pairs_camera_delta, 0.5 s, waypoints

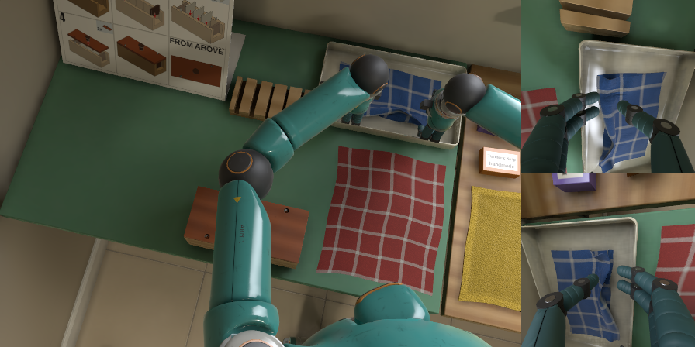R 380 -121 1151, 5 10 99, -21 97 -9, 25, tips 0 -22 145, 12 20 146, -12 20 146. L 211 -158 1164, 5 10 99, 20 -98 9, 24, tips 0 22 145, 12 -20 147, -12 -20 147. Base. Camera 1121, -1 -31 -95

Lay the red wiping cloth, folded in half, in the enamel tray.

R: position x=-8 y=+35 z=-50 rotation rx=-11.2 ry=-2.4 rz=+1.0 grip=+27 thumb thumb_x=+0 thumb_y=-13 thumb_z=+0 index index_x=+0 index_y=+14 index_z=+0 middle middle_x=+0 middle_y=+14 middle_z=+0 | L: position x=-8 y=+35 z=-50 rotation rx=-11.3 ry=-2.5 rz=+0.8 grip=+28 thumb thumb_x=+0 thumb_y=+14 thumb_z=+0 index index_x=+0 index_y=-14 index_z=+0 middle middle_x=+0 middle_y=-14 middle_z=+0 | base forward=+0 left=+0 turn_left=+0.0
